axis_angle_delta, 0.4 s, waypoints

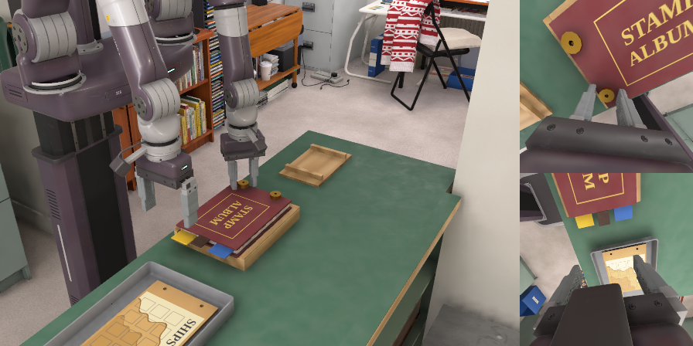R 428 -260 166, 1 0 -100, 100 0 1, 94. L 391 34 70, 0 -1 -100, -65 -76 0, 38. Base. Camera 1049 -892 747, -48 72 -50, 84 55 -1

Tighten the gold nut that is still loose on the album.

right position: 0.0 0.0 0.0
left position: 0.0 0.0 0.0; rotation: 0.02 -0.03 -1.00 6.2; gripper: 0.0
base: 0.0 0.0 0.0
